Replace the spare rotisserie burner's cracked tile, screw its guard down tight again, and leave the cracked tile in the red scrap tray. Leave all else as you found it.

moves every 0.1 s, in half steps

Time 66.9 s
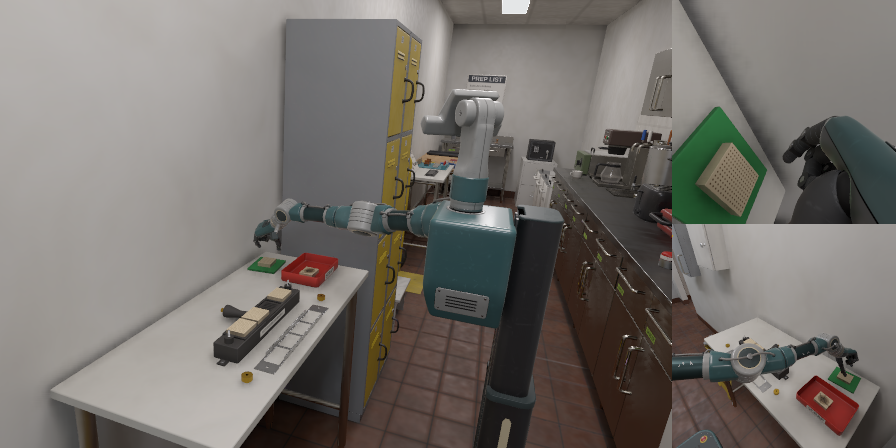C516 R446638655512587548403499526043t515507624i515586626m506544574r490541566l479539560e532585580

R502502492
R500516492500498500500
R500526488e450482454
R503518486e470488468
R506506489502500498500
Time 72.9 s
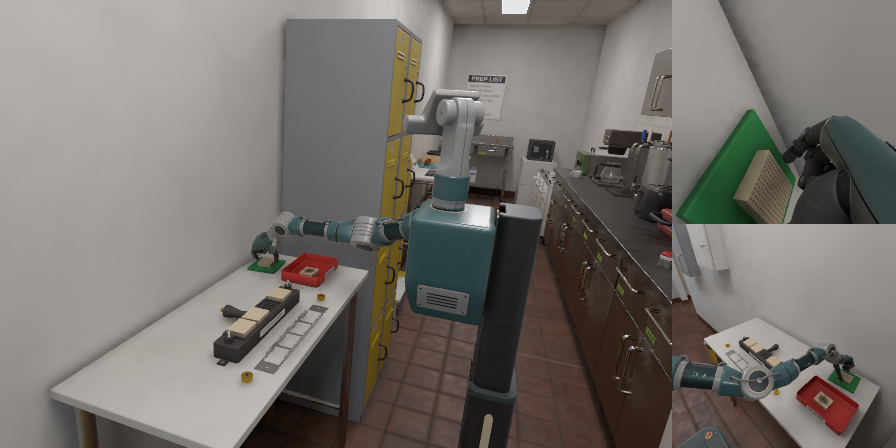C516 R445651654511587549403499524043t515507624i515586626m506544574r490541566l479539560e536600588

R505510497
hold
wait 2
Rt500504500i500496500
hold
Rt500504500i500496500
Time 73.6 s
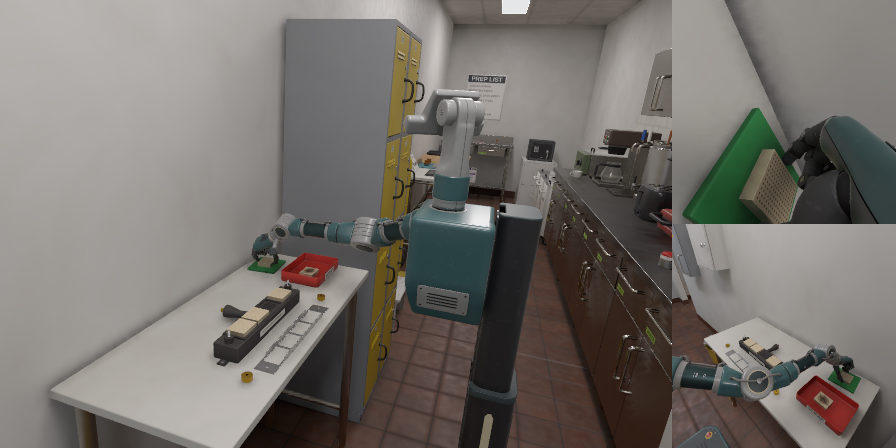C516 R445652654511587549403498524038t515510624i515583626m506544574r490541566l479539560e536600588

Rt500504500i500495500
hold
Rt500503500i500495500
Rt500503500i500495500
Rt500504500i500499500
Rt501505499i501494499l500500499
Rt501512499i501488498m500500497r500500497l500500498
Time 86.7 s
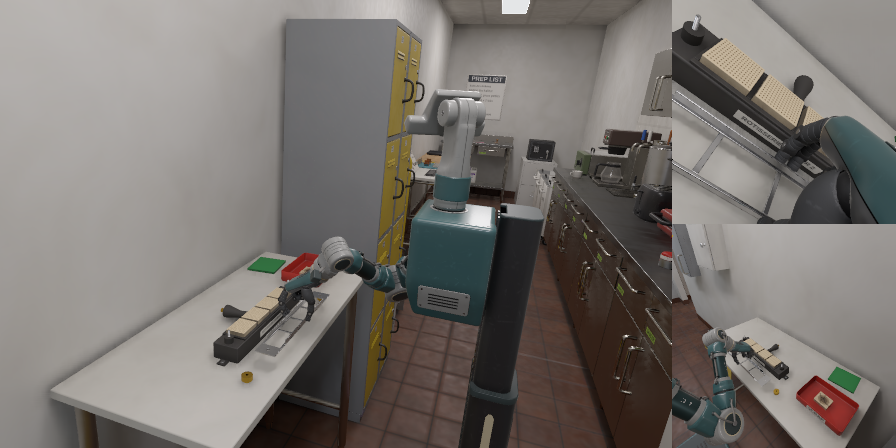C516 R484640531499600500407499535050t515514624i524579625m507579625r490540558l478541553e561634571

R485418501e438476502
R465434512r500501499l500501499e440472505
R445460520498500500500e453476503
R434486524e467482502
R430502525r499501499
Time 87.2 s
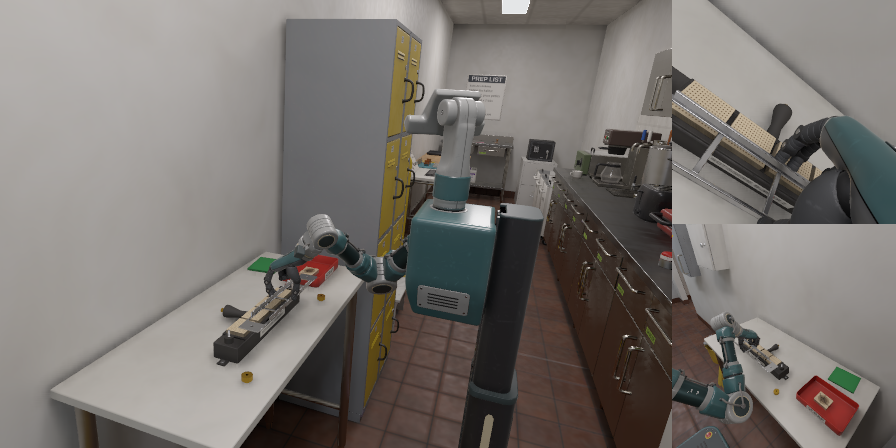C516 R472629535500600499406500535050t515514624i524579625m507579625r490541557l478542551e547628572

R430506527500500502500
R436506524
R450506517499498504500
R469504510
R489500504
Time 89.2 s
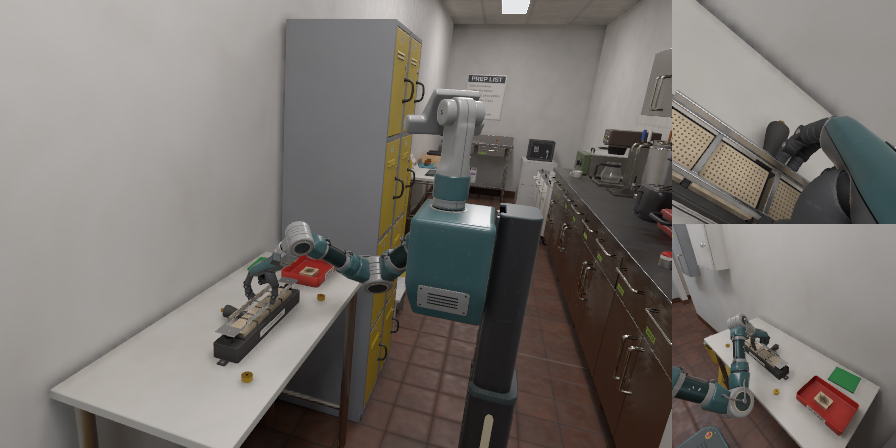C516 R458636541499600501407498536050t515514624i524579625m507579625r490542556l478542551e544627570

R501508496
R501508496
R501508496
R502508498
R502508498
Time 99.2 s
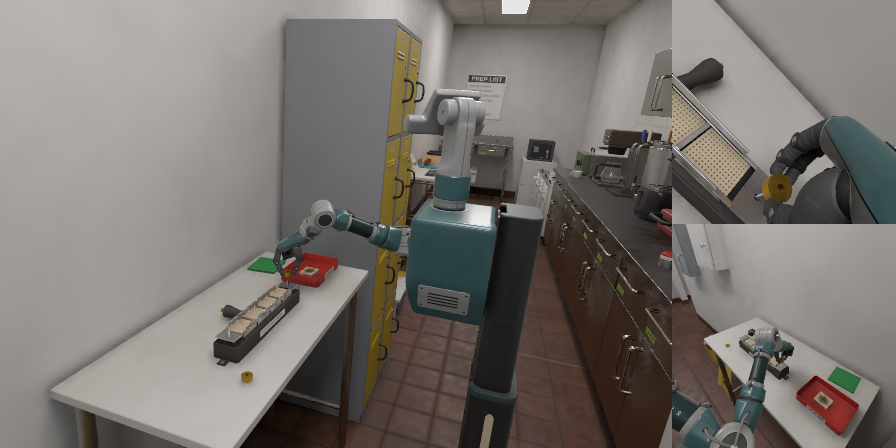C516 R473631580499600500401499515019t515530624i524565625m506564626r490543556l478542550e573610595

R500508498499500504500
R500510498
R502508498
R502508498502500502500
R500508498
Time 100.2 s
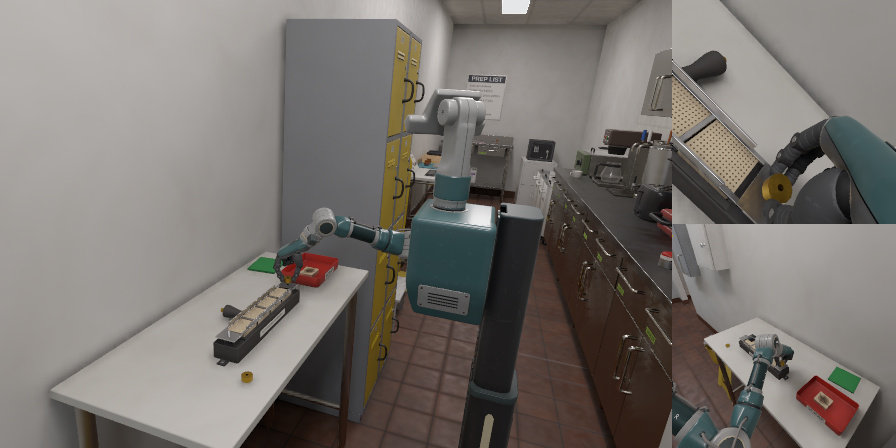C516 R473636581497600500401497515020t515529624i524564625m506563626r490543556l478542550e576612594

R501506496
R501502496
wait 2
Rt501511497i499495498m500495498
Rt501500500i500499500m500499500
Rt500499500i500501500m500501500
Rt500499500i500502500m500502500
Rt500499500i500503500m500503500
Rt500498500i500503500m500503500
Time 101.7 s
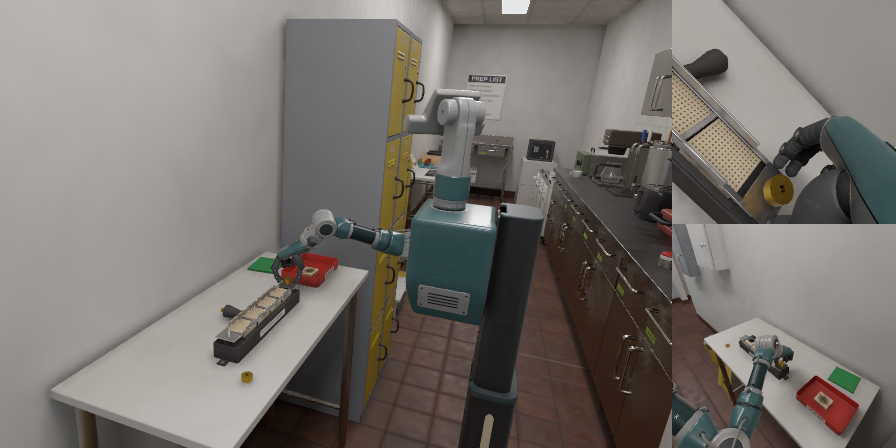C516 R473637580497600500401497515040t515519624i524574625m506574626r490541562l478540556e576612594

Rr500500502l501499503
R509500498500498498500r500500502
R524500494499498496500r500500502l500500502
R534498505499500496500r500500502
R534498525r500499501l500500501
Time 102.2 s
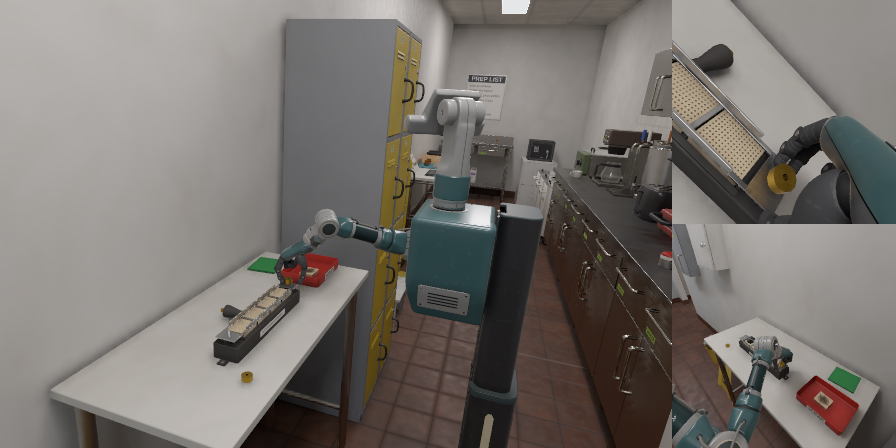C516 R476637581499600500401499514044t515519624i524578626m506577626r490541565l479539559e579610595

R537500532m500497499r500499501
R543500519i498490499
R539500487i498485499
R523500456i500484499
R500500439i501490499
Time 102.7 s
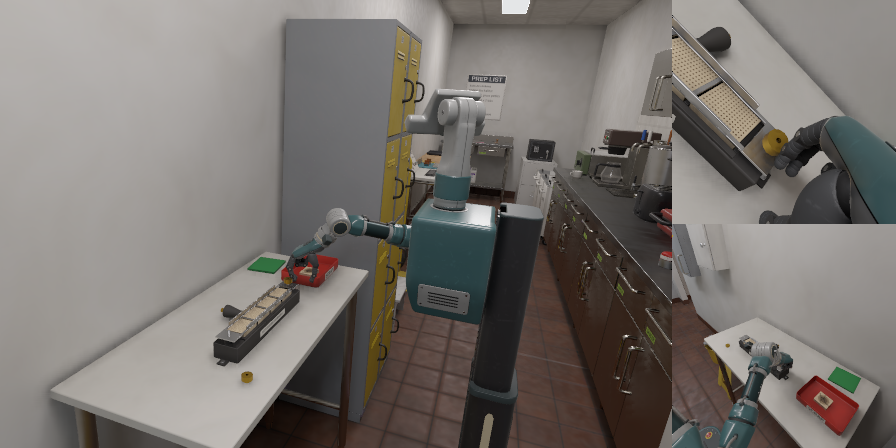C516 R485637583499600500401499515039t515519624i522571625m506574625r490540566l479539560e588606597

R482500437
R470502445i501503500
R460508466i501506501m502509503
R460508505m502513504
R476508540m502514504
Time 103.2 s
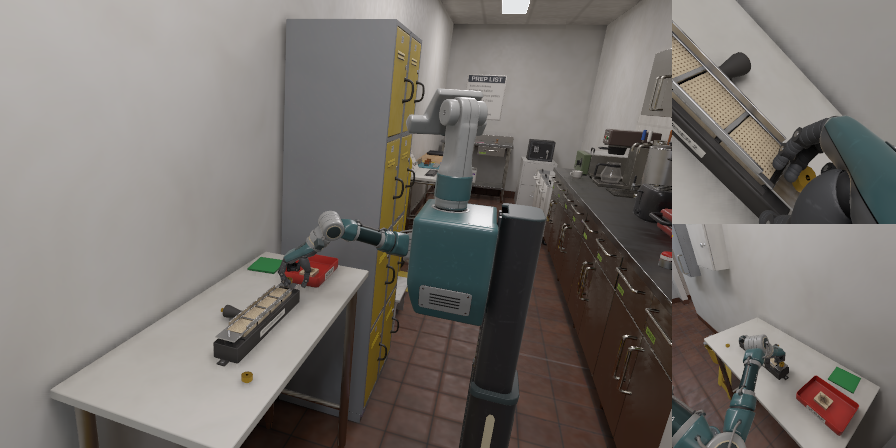C516 R478637573499600500401499514038t515519624i524573625m507571625r490540566l479539560e578612594

R499502559m501510502
R520500563
R535498542m499499500
R543500521i497492499m499496499
R539500487i497485499m499494499
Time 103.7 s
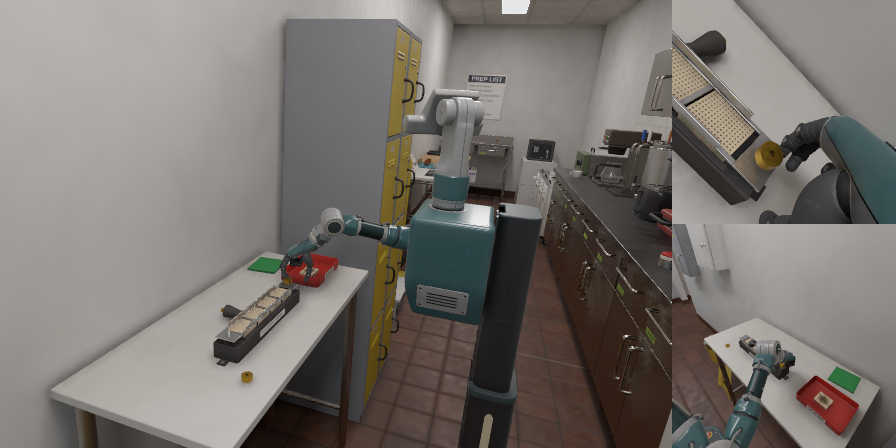C516 R481638586499600500401499515049t515519624i524586626m507580626r490540566l479539560e586607597

R523500456i499484499m499495499
R500500439i500490499
R482502435
R470502445i501501500
R459506462i501504501m503508502
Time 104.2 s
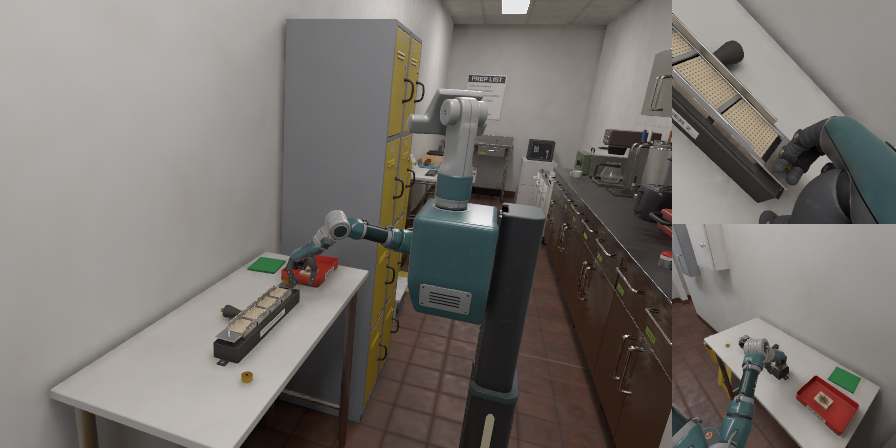C516 R483637575498600500401498516033t515519624i523569625m505564622r490540566l479539560e583611595

R460508505i501505501m502513504
R475508542m502513504
R500502559i500502500m501509502
R522500562
R535498542m499498499
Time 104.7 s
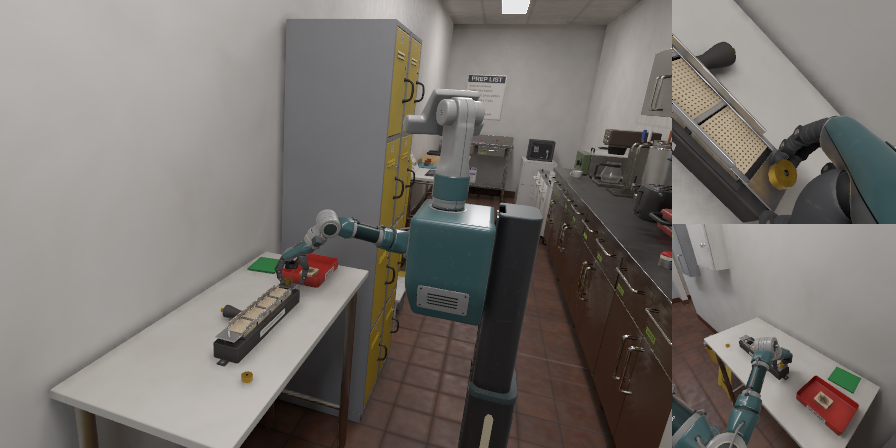C516 R478638582499600499401499514048t515519624i526582626m508581627r490540566l479539560e581609596

R541500520i498491499m498496499
R537500487i498485499m499495499
R523500458i499484499m499495499
R502500439i501491499
R484500436
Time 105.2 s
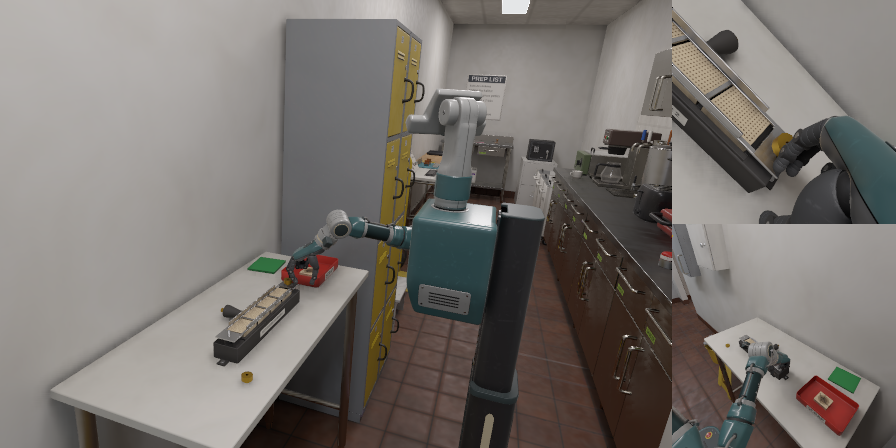C516 R485638580499600501401499516037t515519624i523569625m504573625r490540566l479539560e587608596

R470502445i501500500
R459506462i501504501m504508502
R460510505i500505501m502513504
R477508542m502513504
R500500559i500502500m501507502
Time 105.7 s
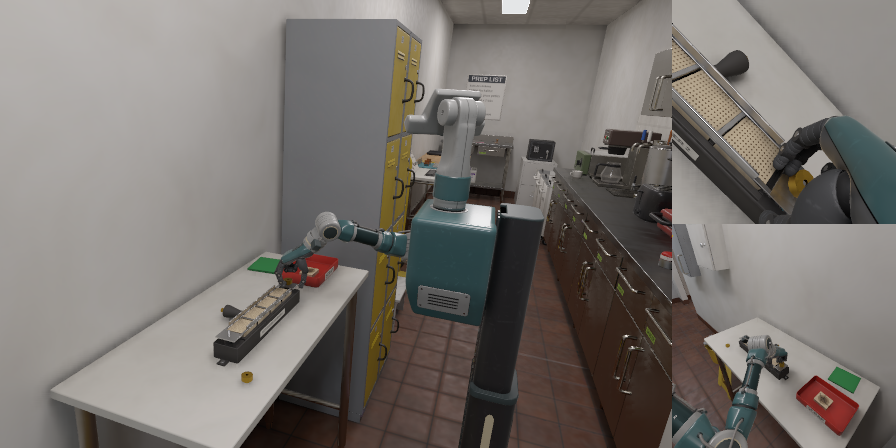C516 R476639575499600500401499514041t515519624i523573625m508577626r490540566l479539560e578612594

R522498564
R536500544m499498500
R543500521i498491499m498496499
R540500485i498486499m498495499
R523498456i499486499
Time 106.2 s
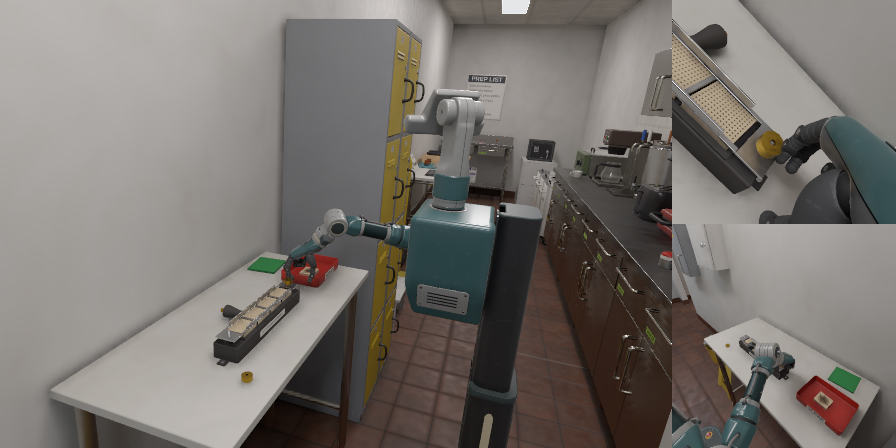C516 R484639585499600500401499515043t515519624i523577625m507577626r490540566l479539560e588606597

R500498437i500491499
R481502431i501497500
R467502441i501501500
R453506458i501505501m504510502
R456510506m502512503
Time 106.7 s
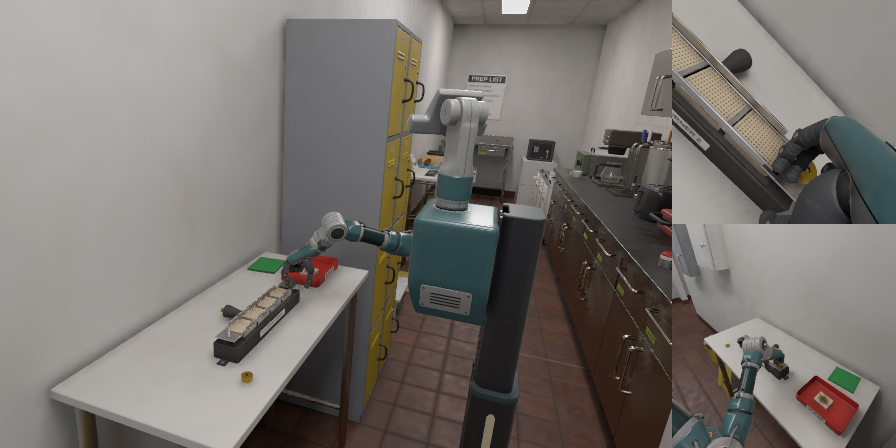C516 R480638572499600500401499515037t515519624i524570625m506571625r490540566l479539560e580613594

R479504545i500504501
R508498563m500501500
R527498560i500501500
R537500542m499495499
R545500519i498491499m499496499
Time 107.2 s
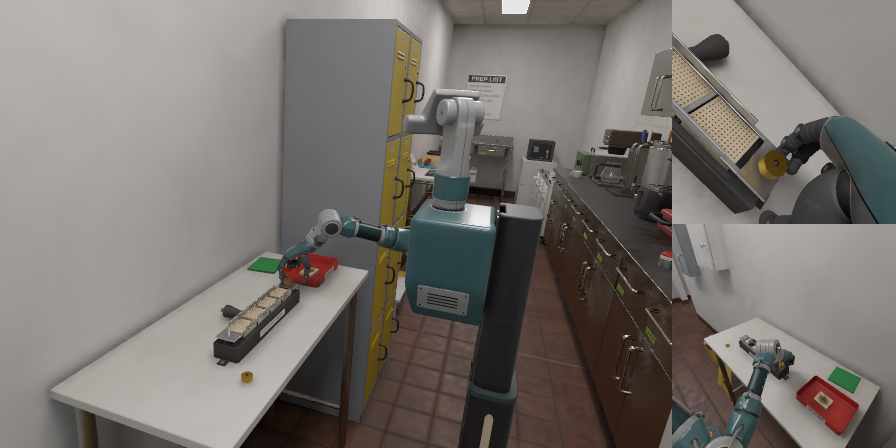C516 R479639585499600500401499514047t515519624i525585626m507576625r490540566l479539560e584608596

R540500485i498486499m499498500
R523498454i499486498
R500498435i500492499
R481500429
R465502438i501502501m501503501
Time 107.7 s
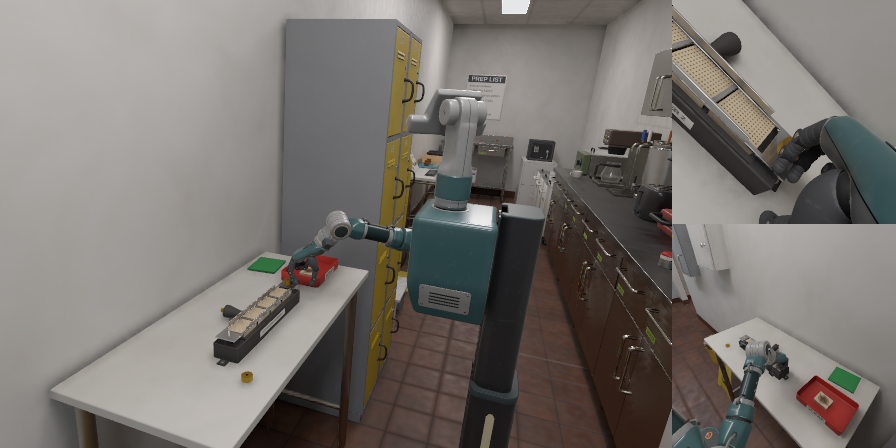C516 R485638578499600501401499517033t515519624i523569624m503565623r490540566l479539560e586609596

R451506458i501505501m503510502
R458508504m502513503
R481504545i500503500m502506501
R510498563m501500500
R527498560i500501500
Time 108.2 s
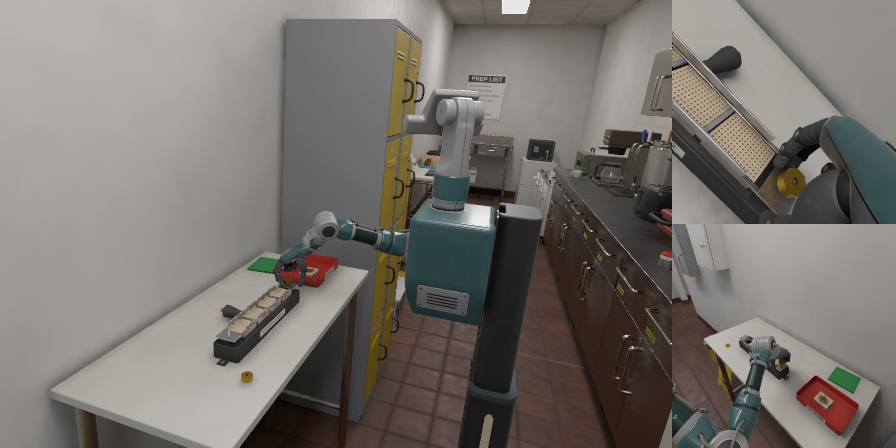C516 R476639578499600499401499513043t515519624i524574625m510581626r490540566l479539560e579611595

R537498552m496493499
R544500544m493489498
R542500523i497492499m490483497
R535500497i495486499m489475496
R521502457i492475499m497476495
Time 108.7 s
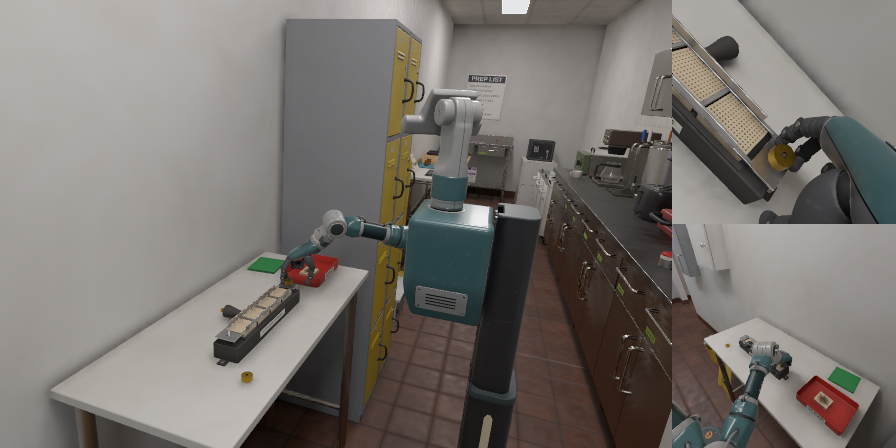C516 R482638581498600499401498512053t515519624i531598624m504576625r490540566l479539560e588606597

R501500435i490465499
R484502438i492460498m501493499
R468506453i494457496m503500501
R461506503i500496500m502507504
R478506541500500498500i502511503m502510504
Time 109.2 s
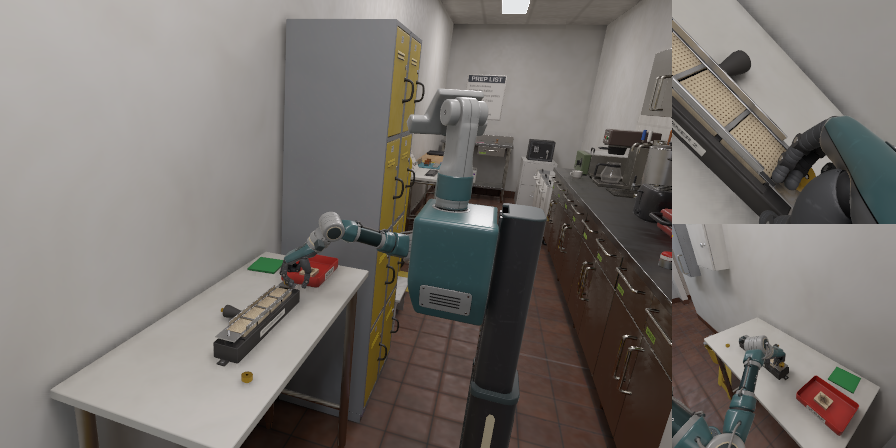C516 R478638573499600500401499514023t515519624i521559622m505556619r490540566l479539560e579613594

R486504552500492498500i503515503m501517506
R479506545502478498500i502509501m501524508
R469504541502478500500m501529510
Rm501536511
R476502540504498503500m501543511
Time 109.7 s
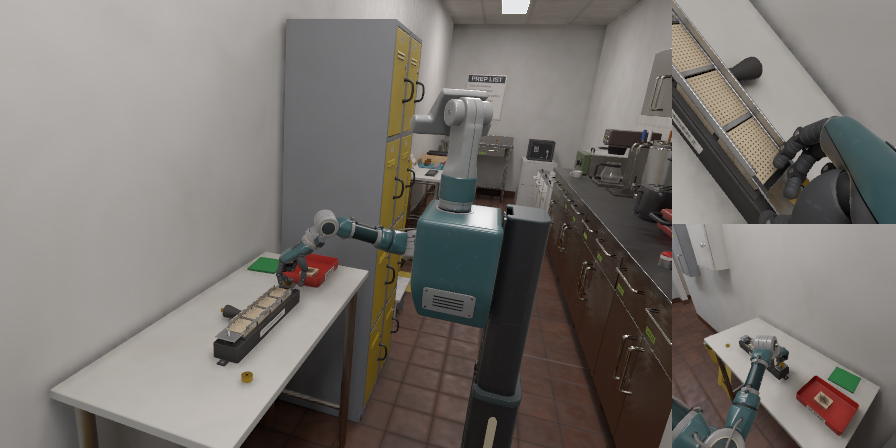C516 R476638575500600498400500500027t515519624i524574625m506548615r490540566l479539560e577611594

Rm501549511
Rm501554511
Rm500557511
Rm499558511
Rm499558511
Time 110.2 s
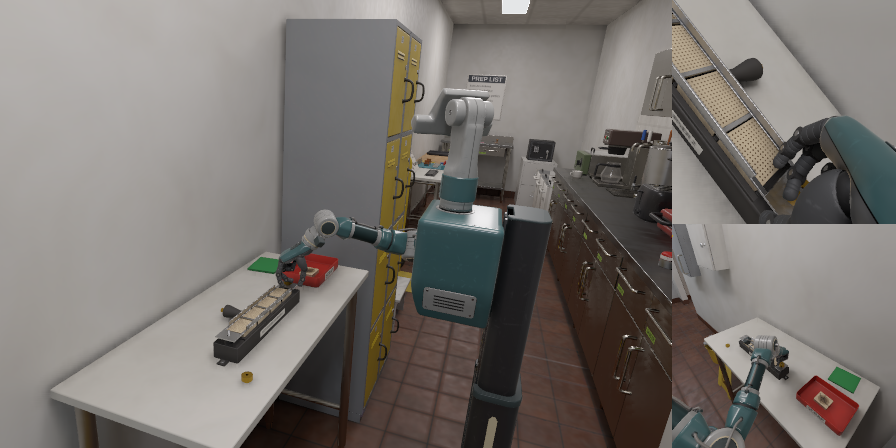C516 R476638575500600498400500499026t515519624i524574625m505546615r490540566l479539560e576611594

Rm497561510
R481502543m496562510
hold
hold
hold
Rm497563510
hold
Rm498563510
hold
Rm499563510
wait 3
Rm500563510
hold
hold
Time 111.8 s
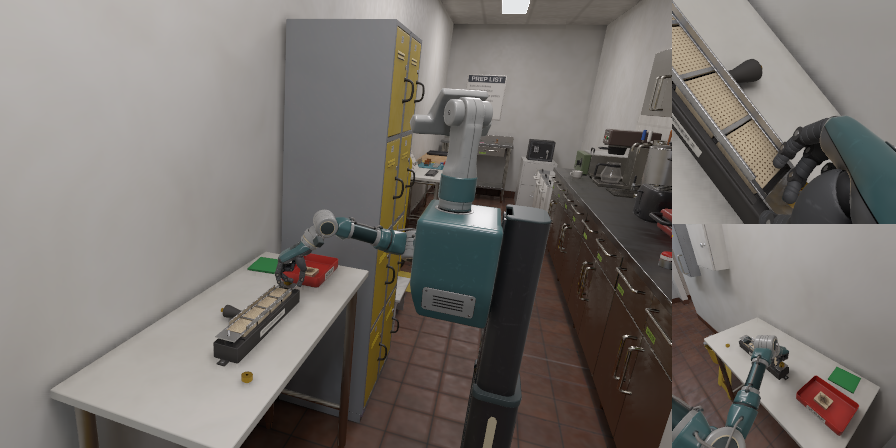C516 R475638575500600498400500499025t515519624i524574625m505545616r490540566l479539560e576611594

hold
hold
Rm499563510
hold
hold
hold
hold
hold
hold
Rm498563510
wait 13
Rm499563510
hold
hold
hold
hold
hold
R486502538
R492502531
R496502522504502501500
R497504514
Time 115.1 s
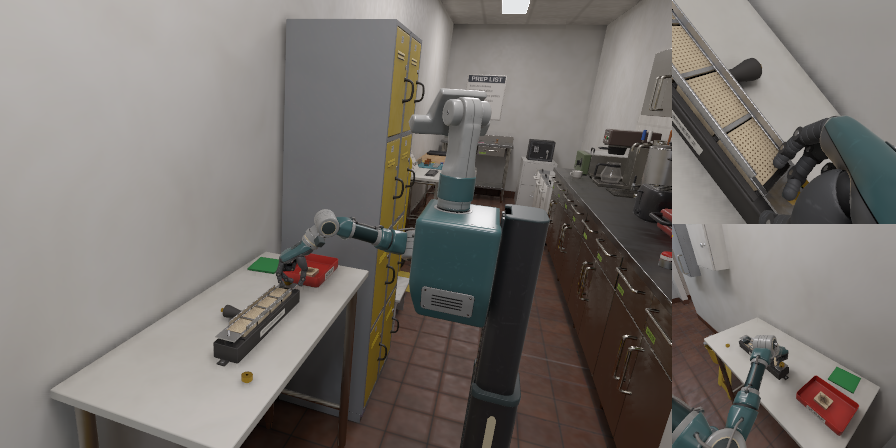C516 R476637575500600499400500500027t515519624i524574625m505549618r490540566l479539560e577611595

R498504508
R498506502m499557508
R494504501m499555507
R492502498m499553506
R488496500
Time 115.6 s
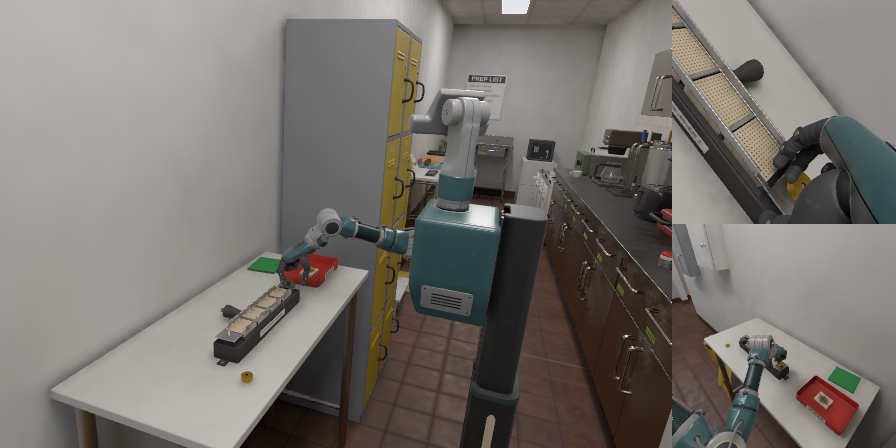C516 R477636574499600500400499500047t515519624i524574625m505588628r490540566l479539560e578611595

R489490506
R499478496500500500500m501484499
R505472493m502471499
R505480493m502473499
hold
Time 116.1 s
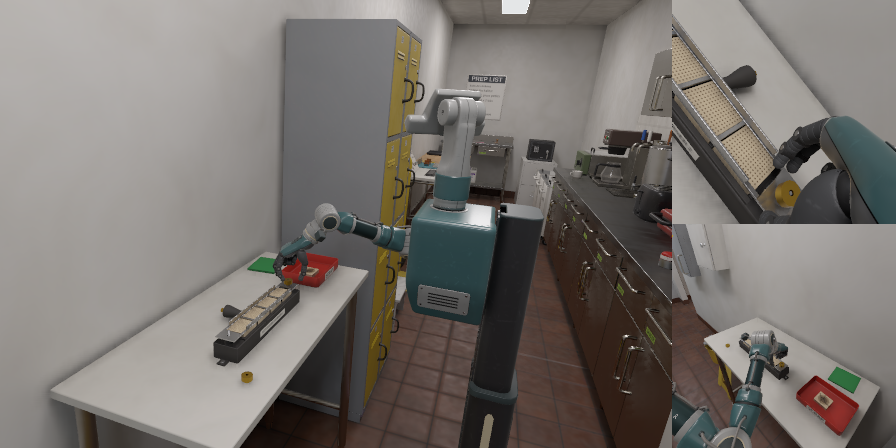C516 R476632574499600500400499500042t515519624i524574625m507577626r490540566l479539560e576610596

hold
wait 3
R503500496
hold
hold
hold
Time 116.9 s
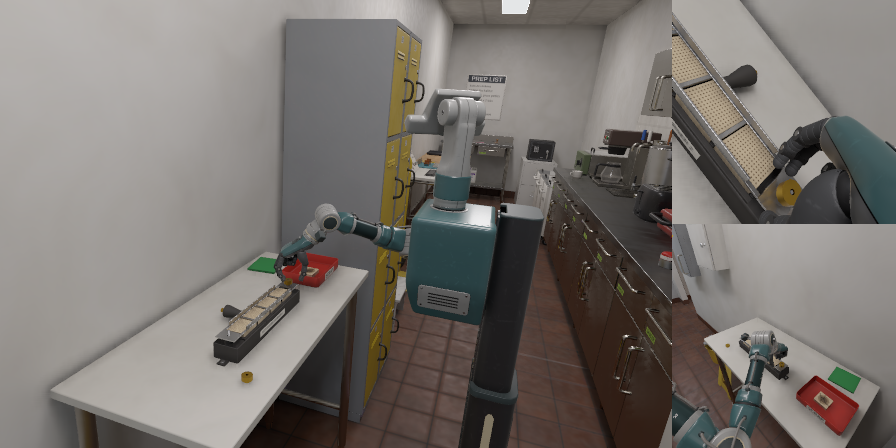C516 R477633574499600500400499500040t515519624i524574625m507575626r490540566l479539560e577610596

R491500513
R484500528
R484506529
R488514520
R494522509
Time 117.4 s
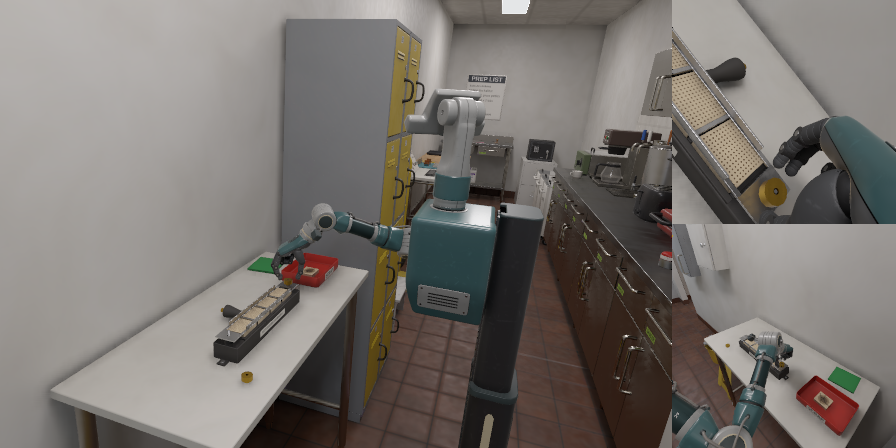C516 R473634580500600500400500500040t515519624i524574625m507575626r490540566l479539560e575610596

R500522502
R502514498
hold
R501500496500502498500
hold
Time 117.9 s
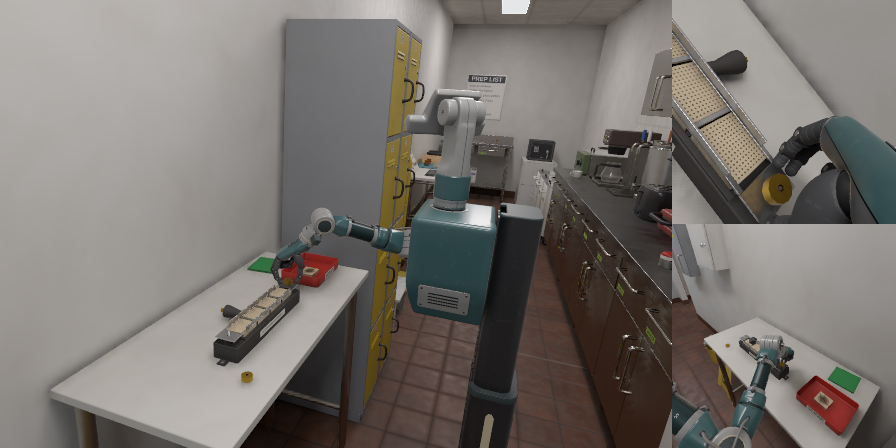C516 R473638580500600500400500501040t515519624i524574625m507575626r490540566l479539560e576611595

hold
hold
R500498500t500501500i500498500m500496499
Rt500504500i500496500m500494499
R500498498i500496500
Rt500504500i500496500m500496500
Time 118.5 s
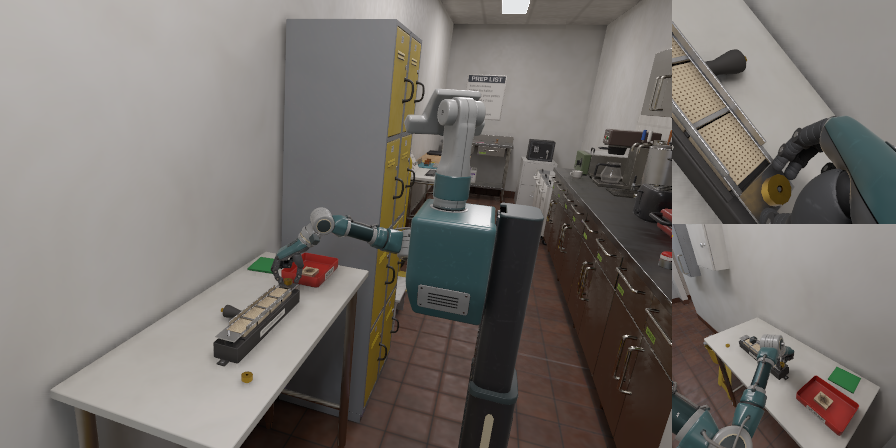C516 R473638581500600500400500501033t515522624i524571625m507570625r490540566l479539560e575611595

Rt500504500i500496500m500496500
Rt500504500i500496500m500496500
Rt500504500i500496500m500496500
Rt500504500i500496500m500496500
Rt500505500i500496500m500501500
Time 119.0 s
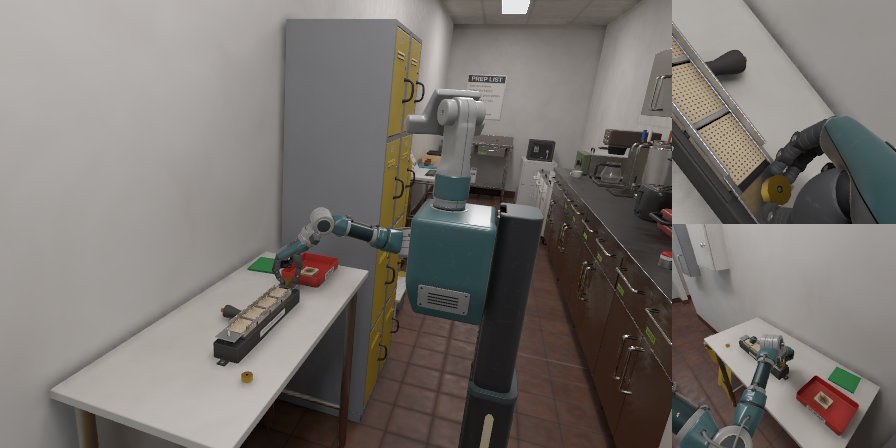C516 R473638581500600500400500501023t515527625i524564625m507565625r490540566l479539560e575611595

Rt500501500i499500500m499500500
Rt501512497i499496499m499494498r500500499l500501499
Rt502522493i498490497m499488496r500500497l501500497
Rt502522493
R500498498502512502500t502522493i499489497m500488496r500500497l501500497
R500498498502526502500t501522493r500500497l501500497
R500498498500534500500t501523492i498489496r500500497
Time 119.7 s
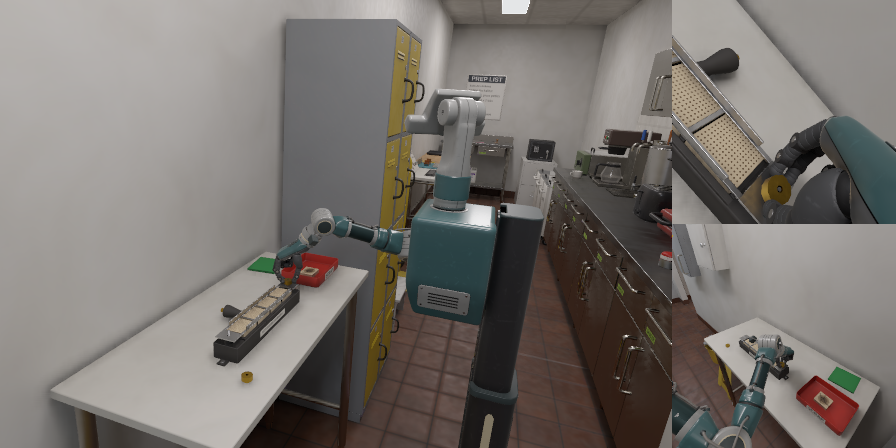C516 R473638581499600500401499510020t515529624i524563625m506564625r490540562l479539556e575611594

R500498498500534500500m499488495r500500497l500500498
R500498498502534500500t504524492r500500497l500500498
R502498498502534500500t506526491i498489497m499487494l500501498
R502496500502534500500t508528489i498488496m500485493r500501498
R502496500502532500500t510530488i498487496m500484493l500501499
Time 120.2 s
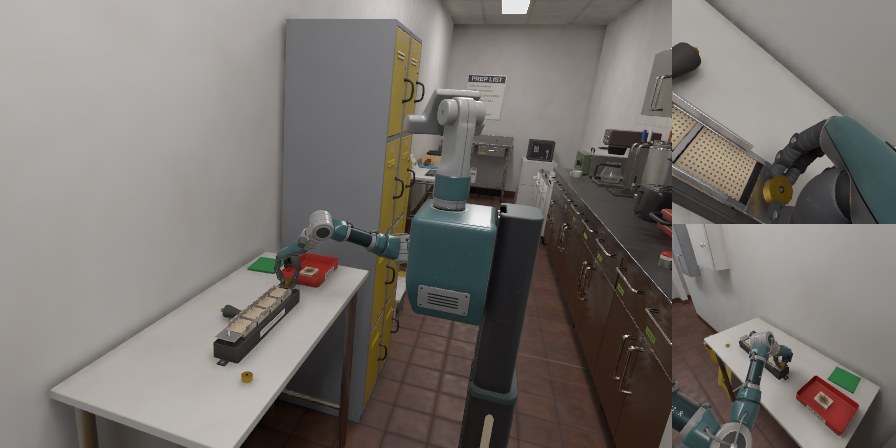C516 R473638580500600500408500539018t510529624i524562625m506564625r490540558l479540552e572615592

R502496498500526500500r500501498l500501499
R500496498500518500500t511530488r499501499
R502496498500512500500i497488495m498483492r499501499l500501499
R503498496500498500500
Rt513530488r500501499
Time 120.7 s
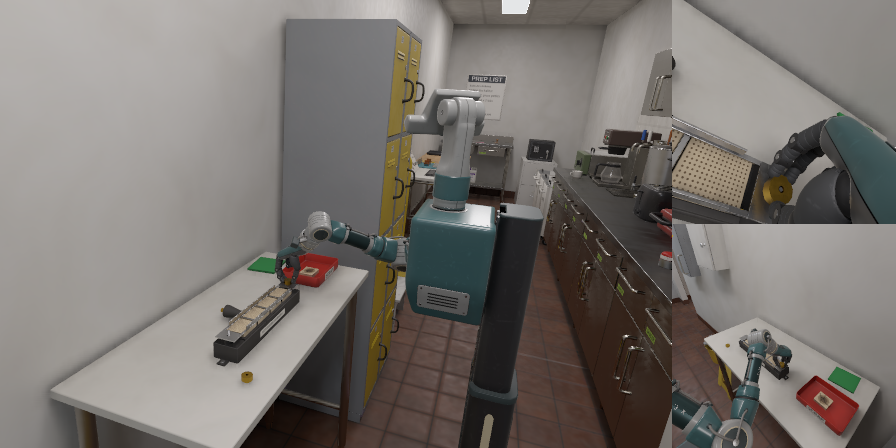C516 R473638580500600500414500551018t510530624i525561625m506564625r490542557l478541551e570617590

hold
R500498498
Rt513529488i496486495r500501499
Rt511524491i497489496m500487494
Rt504509498i499496499m500495498
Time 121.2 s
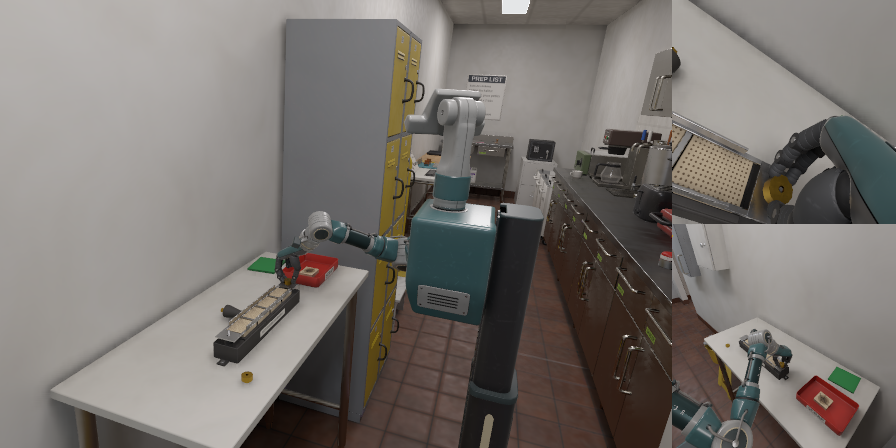C516 R473638580500600500413500549018t511530624i525562625m505564625r490543556l478541551e570617590

Rt499500500i501500500m500501500r500499500
Rt500499500i500501500m500501500
Rt500499500i500502500m500502500
Rt501499500i500503500m500502500
Rt501495500i500505500m500505500r500500501l500500501
Rt504490500i499511500m500508500r500498503l500499503
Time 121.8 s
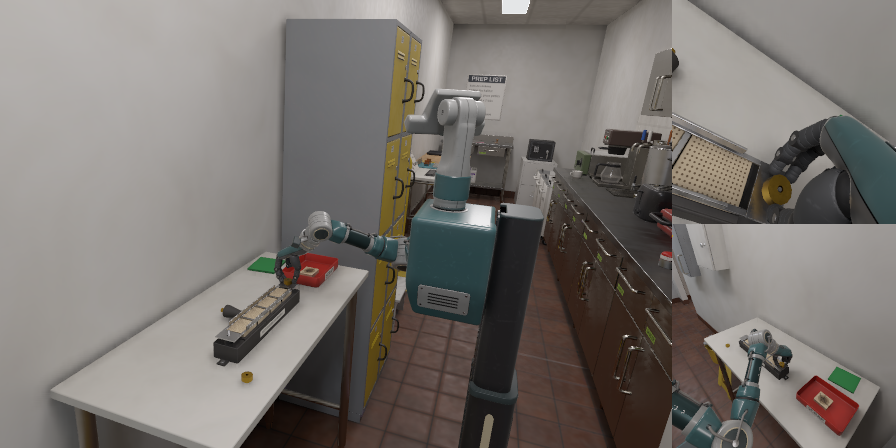C516 R473638580500600500413500550026t510526624i525566625m505568626r490542556l478541551e570617590

Rt504492500i499508500m501506500r500499506
Rt503496500i499505500r500499504l501498505
Rl500499504
Rr500501504
Rt501500500l500500502
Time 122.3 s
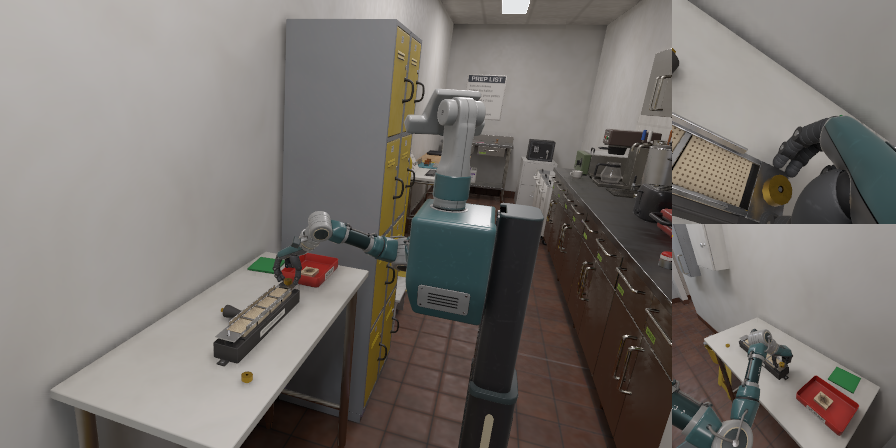C516 R473638580500600500413500550040t514519624i524574625m506574626r490540562l478539557e570617590

hold
R503494496r500500502l501500502
R501474496
R500450492502500502500r500499501
R491444462504494513500
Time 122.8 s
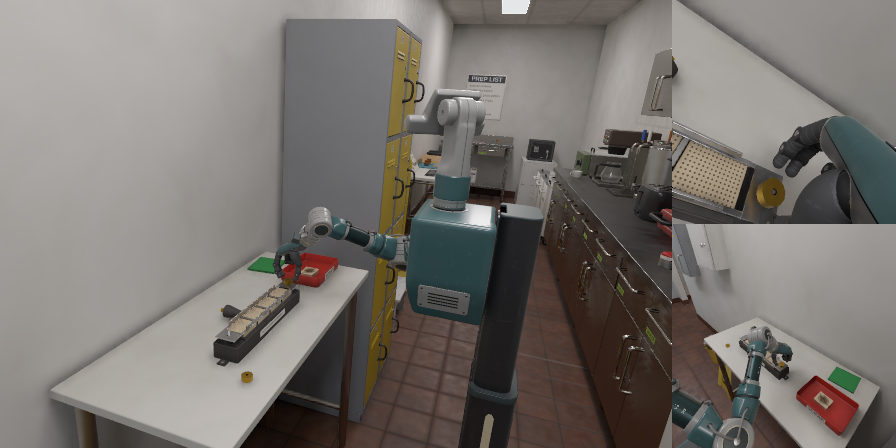C516 R473633580499600500413499549040t515519624i524574625m506574626r490541566l479539559e568616591

R482456425506486524500
R476472404508482530500
R473484399508482532500
R473490397508482534500
R473492397508480534500
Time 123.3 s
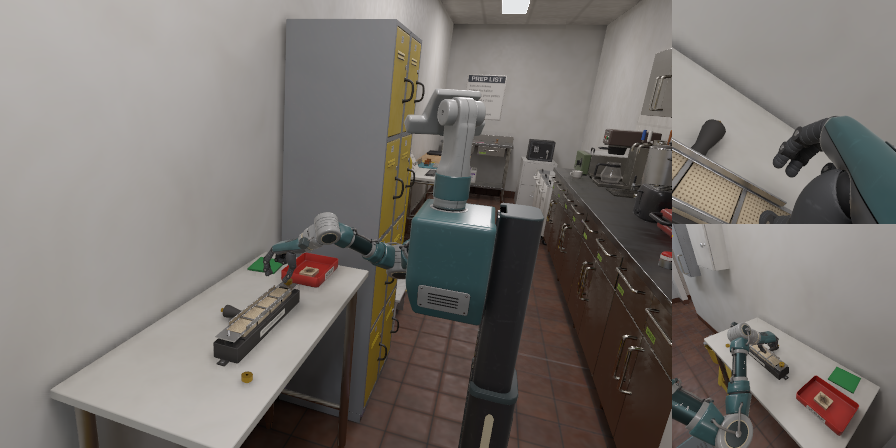C516 R466625558473596505411473536040t515519624i524574625m506574626r490540566l479539559e565623585

R476496393506480530500
R477500389508480524500e479534459
R480506386507480516500e470530457
R481512386505480507500e460528453
R485520387503480496500e451524450
